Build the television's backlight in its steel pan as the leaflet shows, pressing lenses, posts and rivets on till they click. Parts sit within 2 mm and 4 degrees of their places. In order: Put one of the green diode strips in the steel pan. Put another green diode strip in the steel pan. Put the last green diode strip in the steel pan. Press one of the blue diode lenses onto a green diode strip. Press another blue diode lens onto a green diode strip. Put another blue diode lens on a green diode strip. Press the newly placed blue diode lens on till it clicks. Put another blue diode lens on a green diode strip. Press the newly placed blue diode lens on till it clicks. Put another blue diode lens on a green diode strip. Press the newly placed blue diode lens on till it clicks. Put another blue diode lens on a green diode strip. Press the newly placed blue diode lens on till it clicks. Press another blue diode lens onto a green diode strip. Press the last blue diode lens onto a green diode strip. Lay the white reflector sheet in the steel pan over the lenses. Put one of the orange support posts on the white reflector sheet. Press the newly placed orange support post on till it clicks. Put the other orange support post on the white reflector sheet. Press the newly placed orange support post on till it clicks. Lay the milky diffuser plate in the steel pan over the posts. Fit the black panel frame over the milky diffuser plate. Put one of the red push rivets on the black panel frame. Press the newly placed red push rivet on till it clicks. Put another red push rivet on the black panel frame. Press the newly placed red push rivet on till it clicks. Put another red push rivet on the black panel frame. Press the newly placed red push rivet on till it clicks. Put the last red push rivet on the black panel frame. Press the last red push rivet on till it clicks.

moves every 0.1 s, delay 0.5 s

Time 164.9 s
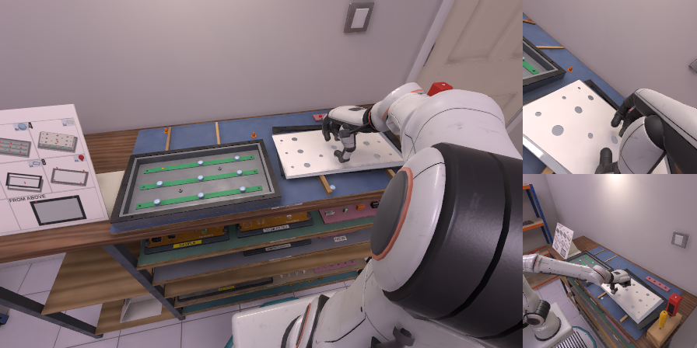C546 R556622393496598517470483594029t524531654i523601656m509562605r486557594l470556585e530532264 E489546

R499502496
hold
R500500500
R500500500
R498505500
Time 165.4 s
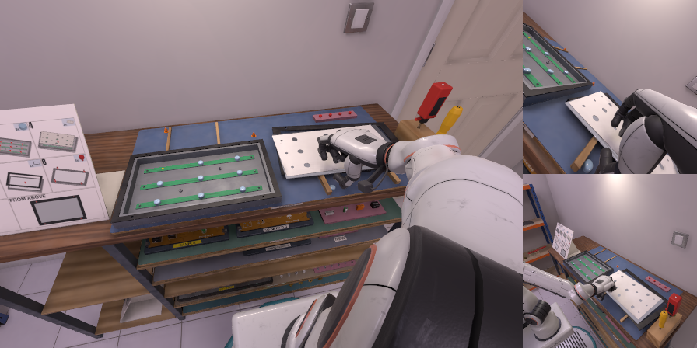C546 R550623372486594531456467584029t524531654i523601656m509562605r486557594l470556585e520534252 E489546

R497510499
R497510499
R497507499
R498505500
R500504500
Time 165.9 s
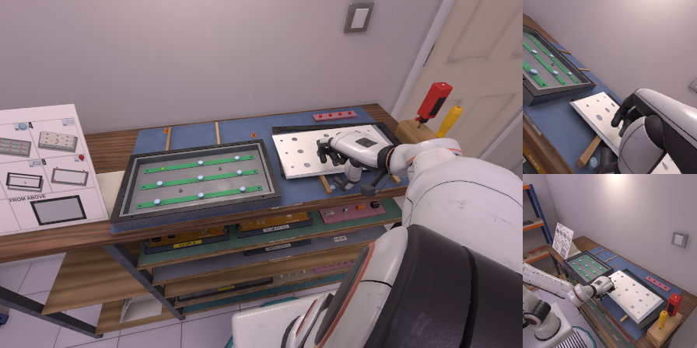C546 R549624371485594529456467583029t524531654i523601656m509562605r486557594l470556585e520534252 E489546

R502502500
R505501500t499500501
R508501500
R511501500
R514501500t500498501
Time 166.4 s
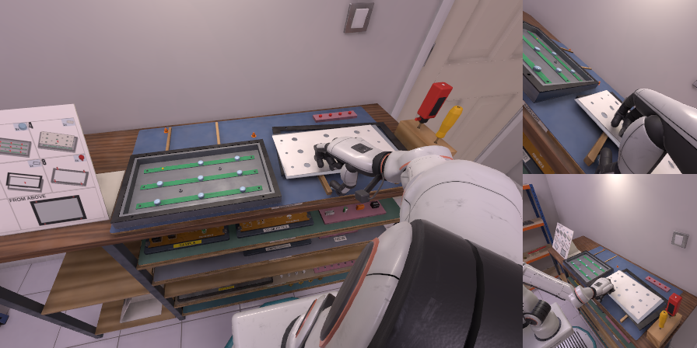C546 R548628371485594529456467583029t524531654i523601656m509562605r486557594l470556585e521534253 E489546

R515501500
R514501500
R512500500t499498501
R509500500t500499500
R506500500t500501500
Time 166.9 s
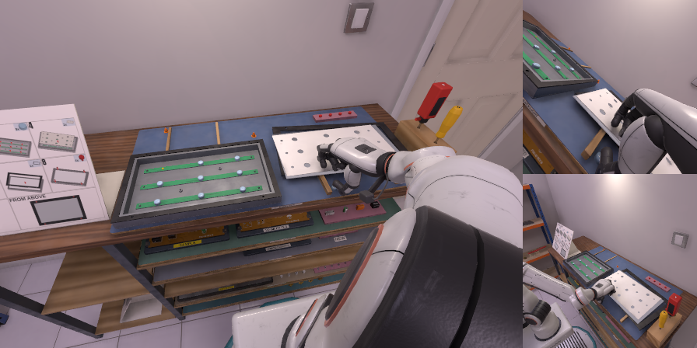C546 R551629371485594529456467583027t523533654i523601656m509562605r486557594l470556585e522534255 E489546

R503497500t500501500
R502494500
R503490501500500500500
R505487503
R504491502
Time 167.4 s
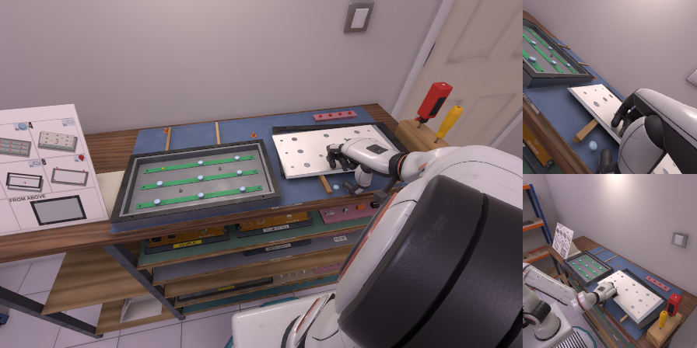C546 R558629371485594529456467583029t523531655i523601656m509562605r486557594l470556585e524533259 E489546

hold
hold
R486501498501500501500
R473502496
R472503496501500500500
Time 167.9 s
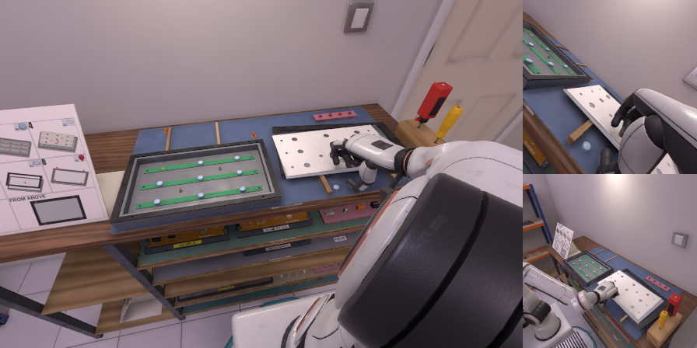C546 R560626371485594529456467583029t523532655i523601656m509562605r486557594l470556585e524533259 E489546

R480504499
R489506500
R495507500
R498507500
R500506500
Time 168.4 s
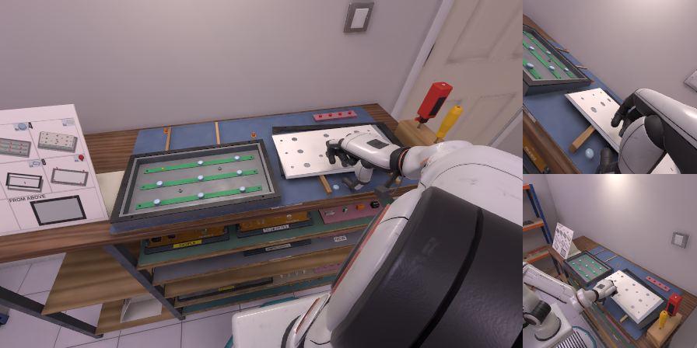C546 R554625371484594530456466583029t523532655i523601656m509562605r486557594l470556585e522533256 E489546

R502503500
R504502500t500499500
R506502500
R508502500t500497500
R510502500t500497501
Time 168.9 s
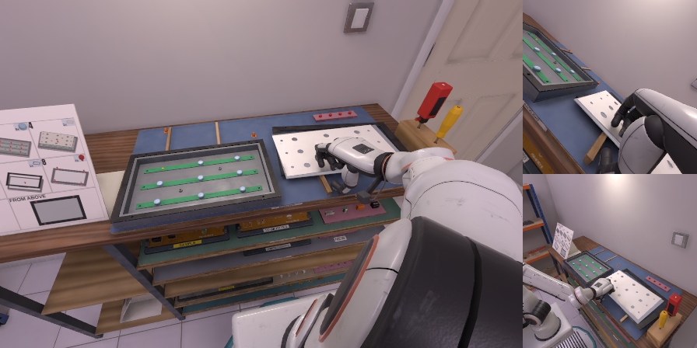C546 R548628371484594530456466583028t523532655i523601656m509562605r486557594l470556585e521534253 E489546

R511501499
R511501499t500496502
R510502499t499496502
R509502500
R507501500
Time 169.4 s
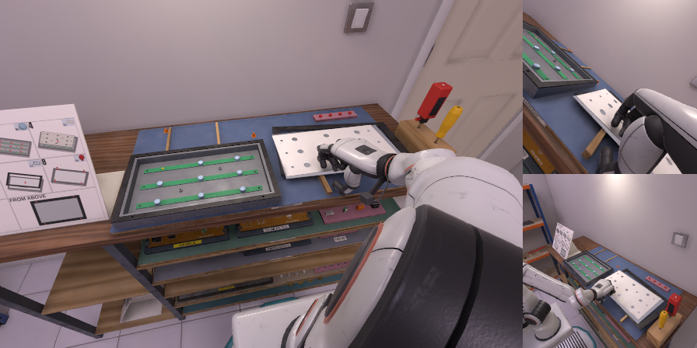C546 R551629371484594530456466583027t523534653i523601656m509562605r486557594l470556585e522534255 E489546

R503500500t499496502
R501497500
R505491501
R509487502t500499500
R507491502t501502499
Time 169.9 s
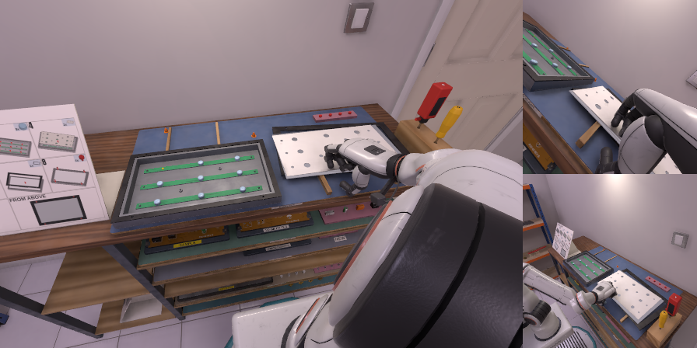C546 R556629371484594530456466583028t523533654i523601656m509562605r486557594l470556585e523533258 E489546

hold
hold
hold
R502495498498496499500t501506500i501494500
R504491496495491497500t501511500i501489500
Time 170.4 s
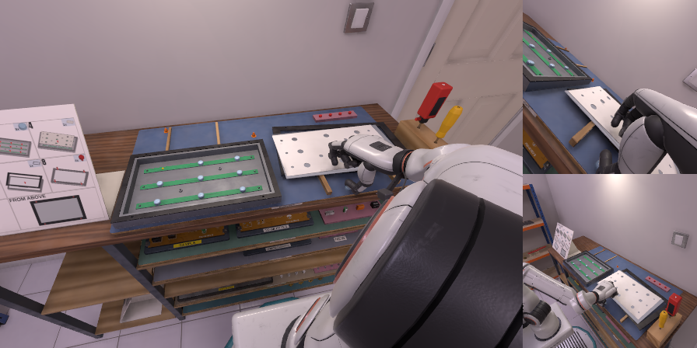C546 R559625371484594530456466583031t523529656i523601656m509562605r486557594l470556585e524533259 E489546

R505492496493488496500t501511500i501488500
R505496495492486495500t500509500i500495500
R506499494492485494500t500502500i500499500
R506500494492485493500t500499498i501496498m500500499r500500499l500500499
R506502494492486493500t500496500i500498500m500500501r499500500l500499500
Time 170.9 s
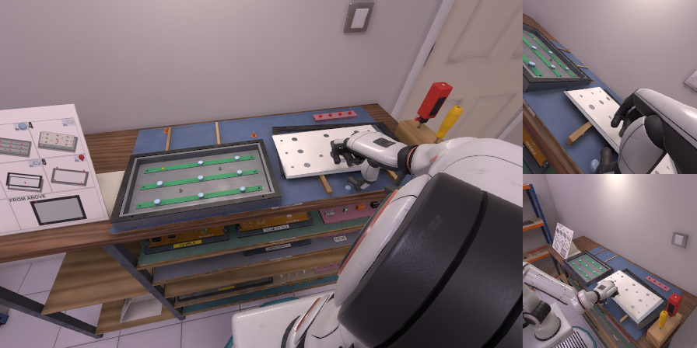C546 R560623370484595528452468582025t524534655i524598656m509562605r486557594l470556585e524533259 E489546

R505505494493487494500t500502500i500498500
R504511495494489495500t500505499i500497499m499500500r500500499l500500499
R502514497496492496500t501513496i502489496m500500495r500501496l501501497
R501509498t500501500i500499500m499500500r501500500l501500500
Rt501504499i501496499m500500499r500500499l500500499
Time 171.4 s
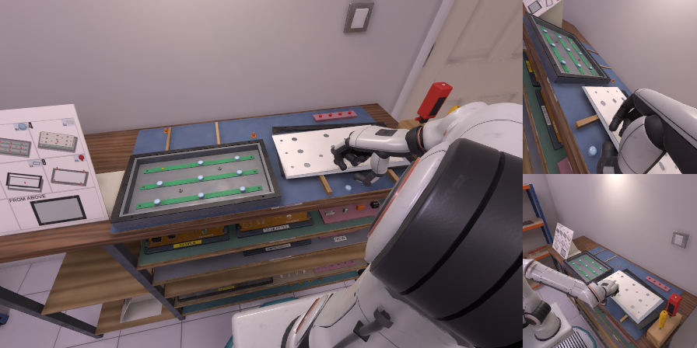C546 R563622366490599511429486569011t524543654i525589656m509562604r486557593l470556584e531532266 E489546

R500500499500500500500t500495503i499506503m500500503r500500503l500500502
Rm500500502
R499501500
R498506498
R497512497
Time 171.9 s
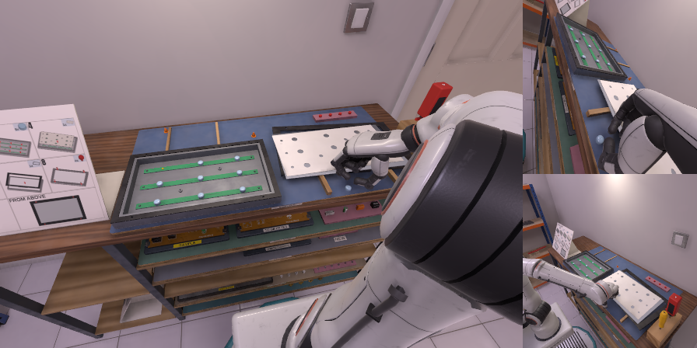C546 R565627364496600502419496559002t525549653i526583655m509562603r486557592l470556583e535533271 E489546

R497513497
R498510498
R499506499
R500503500
R500501500
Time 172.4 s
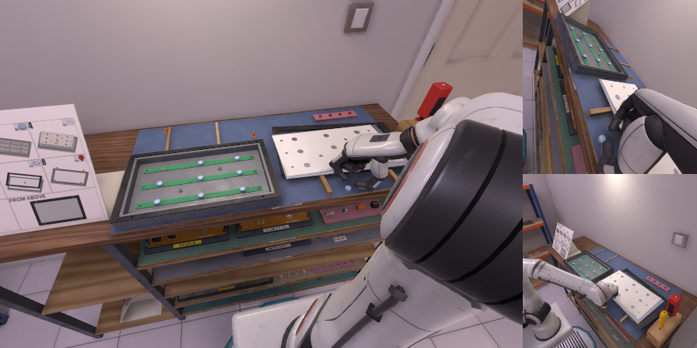C546 R565630363496600502419496559007t525546655i525588657m509562606r486557594l470556585e535532271 E489546

hold
Rt499505500i500497500
Rt499507500i500495500
Ri501495500
Rt500500499i500498499
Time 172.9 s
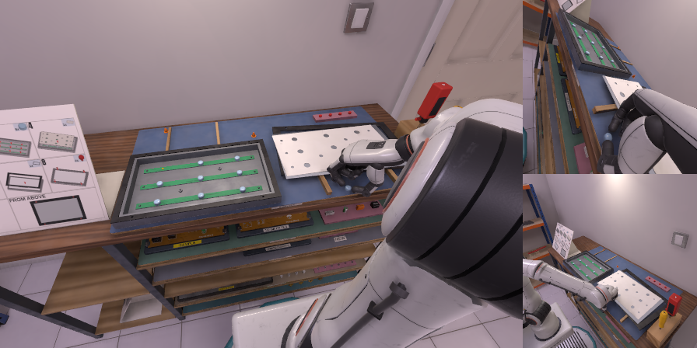C546 R564634363496600502419496559008t525546655i525588657m509562606r486557594l470556585e536533272 E489546

Rt501500498i500497498m500500499r500500499
Rt501502498i500496498m500500496r500500496l500500497
Rm500499495l501500496
Rt500504499m500500495r500500496
Rm500500496r500500496l501501496
Rm500501496r500501496
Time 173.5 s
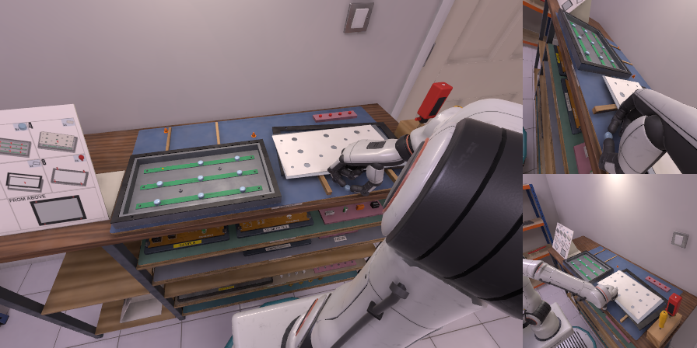C546 R564634363496600502419496559002t524550655i525585657m509562605r486557594l470556585e536533272 E489546

Ri501496499m500501497l500501497
Rr500502498
R500497499
R499493499
R495484500
